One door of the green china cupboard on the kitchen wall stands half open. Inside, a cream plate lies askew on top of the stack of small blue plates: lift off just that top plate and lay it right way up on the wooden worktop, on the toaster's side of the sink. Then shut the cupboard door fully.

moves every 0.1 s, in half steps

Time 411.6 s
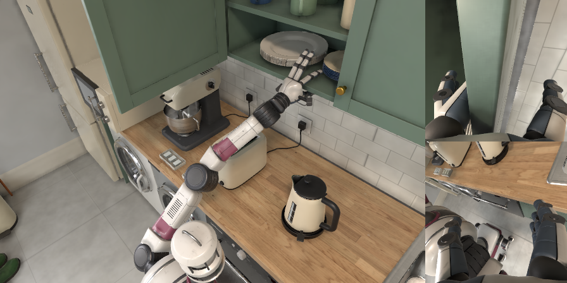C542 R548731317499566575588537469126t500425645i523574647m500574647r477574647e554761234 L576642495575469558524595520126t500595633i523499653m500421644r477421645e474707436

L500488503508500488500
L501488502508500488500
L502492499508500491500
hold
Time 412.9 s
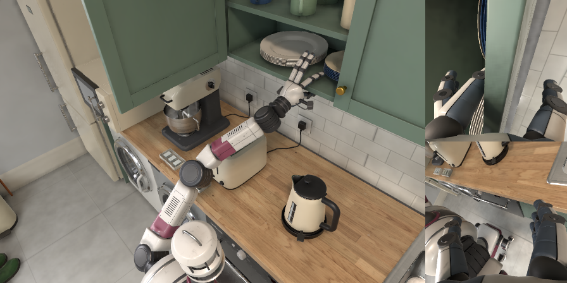C542 R548731317499566575588537469126t500425645i523574647m500574647r477574647e554761234 L576640489574461554531592524126t500594633i523504651m500421644r477421645e469706440

L503498472499504498500
L506498469499506498500
L507498468500506500500e502506506
L509498467500506500500e511510507
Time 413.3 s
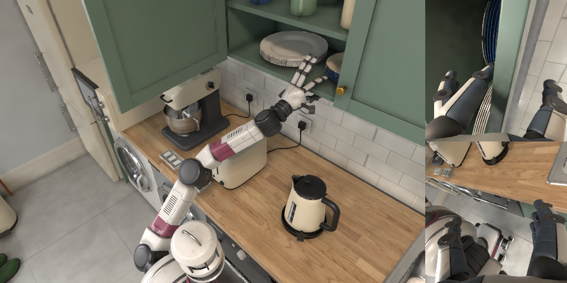C542 R548731317499566575588537469126t500425645i523574647m500574647r477574647e554761234 L578640482577462551531592522126t500594633i523505651m500421644r477421645e467706442

L510498471499504498500e511512501
L511500476499504498500e512508498
L513502479500504500500
L510502481500504500500
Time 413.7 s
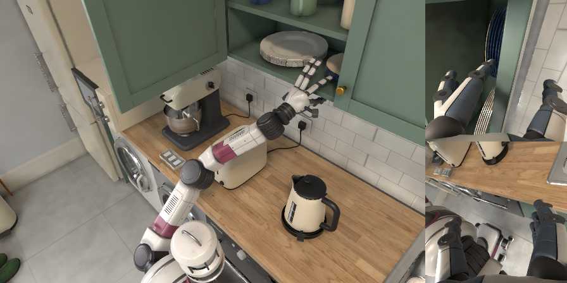C542 R548731317499566575588537469126t500425645i523574647m500574647r477574647e554761234 L580640477578462549532592521126t500594633i523491656m500421644r477421645e469708442

L507498484
L504500489500502500500
L503500495
L502500499
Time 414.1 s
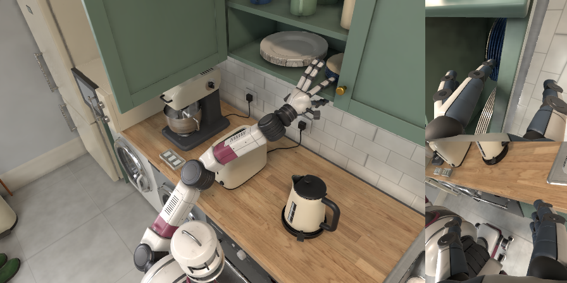C542 R548731317499566575588537469126t500425645i523574647m500574647r477574647e554761234 L581640475579462548532592521126t500594633i523491656m500421644r477421645e470708441

hold
hold
hold
L501508494503502497500
L501516486506502498500
